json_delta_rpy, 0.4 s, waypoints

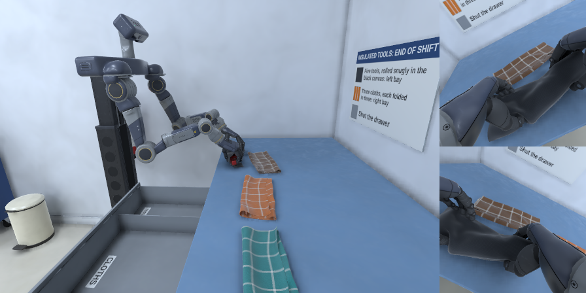R 560 -80 859, 5 26 -96, 100 1 5, 35, tips 14 21 124, 21 72 125, 4 71 125, -13 70 122, -28 73 109. L 554 60 860, 5 -26 -97, -100 0 -5, 63, tips 16 -14 125, 21 -89 126, 4 -94 125, -12 -95 121, -27 -91 108. Base. Camera 631 -1213 1282, -12 95 -30, 99 11 -4

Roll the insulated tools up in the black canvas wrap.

{"right": {"position": {"x": -0.1, "y": 0.3, "z": 5.7}, "rotation": {"roll": 0.0, "pitch": -0.1, "yaw": -0.2}, "grip": 0.18, "thumb": {"thumb_x": 1.3, "thumb_y": 7.2, "thumb_z": -1.1}, "index": {"index_x": -0.1, "index_y": -2.3, "index_z": -0.1}, "middle": {"middle_x": 0.0, "middle_y": 0.5, "middle_z": -0.1}, "ring": {"ring_x": 0.0, "ring_y": -3.6, "ring_z": 0.0}, "little": {"little_x": 1.1, "little_y": -2.0, "little_z": 0.0}}, "left": {"position": {"x": -0.1, "y": 0.4, "z": 5.5}, "rotation": {"roll": 0.0, "pitch": -0.4, "yaw": 0.0}, "grip": 0.42, "thumb": {"thumb_x": 0.0, "thumb_y": -11.7, "thumb_z": -1.6}, "index": {"index_x": 0.0, "index_y": 12.0, "index_z": -1.0}, "middle": {"middle_x": 0.0, "middle_y": 12.8, "middle_z": 0.0}, "ring": {"ring_x": 0.0, "ring_y": 4.3, "ring_z": 0.0}, "little": {"little_x": -0.8, "little_y": 8.7, "little_z": 0.7}}, "base": {"forward": 0.0, "left": -0.1, "turn_left": 0.0}}
